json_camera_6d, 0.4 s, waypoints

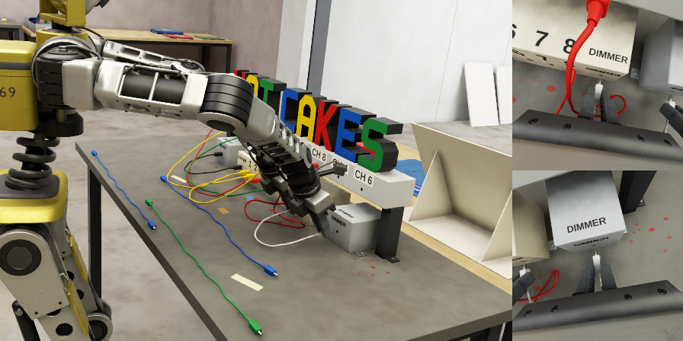R 157 138 1283, 36 78 50, 47 31 -82, 12. L 91 93 1401, 37 78 51, 47 31 -82, 12. Base. Camera 557, 8 -95 -31
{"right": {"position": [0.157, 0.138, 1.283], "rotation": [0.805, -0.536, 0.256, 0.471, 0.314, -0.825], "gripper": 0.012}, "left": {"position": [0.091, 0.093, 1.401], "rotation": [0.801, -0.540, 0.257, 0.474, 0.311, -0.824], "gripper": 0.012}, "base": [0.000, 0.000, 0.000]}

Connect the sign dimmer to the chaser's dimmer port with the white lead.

{"right": {"position": [0.173, 0.136, 1.292], "rotation": [0.804, -0.538, 0.255, 0.471, 0.314, -0.824], "gripper": 0.000}, "left": {"position": [0.105, 0.092, 1.409], "rotation": [0.801, -0.541, 0.256, 0.473, 0.311, -0.824], "gripper": 0.000}, "base": [0.000, 0.000, 0.000]}
